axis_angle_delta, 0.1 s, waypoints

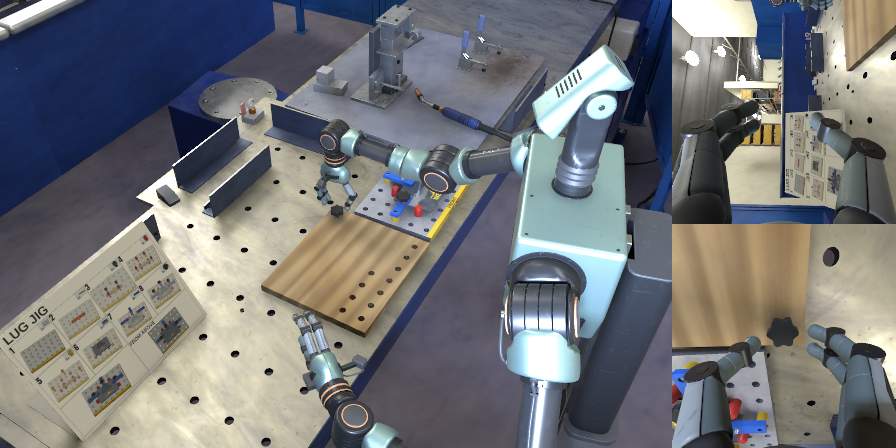R 626 -416 62, 1 0 -100, 98 -22 1, 52, tips 0 -35 146, 12 34 146, -12 34 146. L 500 200 256, 65 -76 2, 5 2 -100, 55, tips 0 37 145, 12 -35 146, -12 -35 146. Base. Camera 168 953 1283, 24 -70 -67, -96 -29 -3

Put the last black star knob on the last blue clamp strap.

right position: 0.0 0.0 0.0; gripper: 5.3; thumb: 0.0 -0.1 0.0; index: 0.0 0.0 0.0; middle: 0.0 0.1 0.0
left position: 0.0 0.1 0.0; rotation: 0.83 0.56 0.05 0.1; gripper: 5.5; index: 0.0 0.0 0.0; middle: 0.0 0.0 0.0
base: 0.0 0.0 0.0
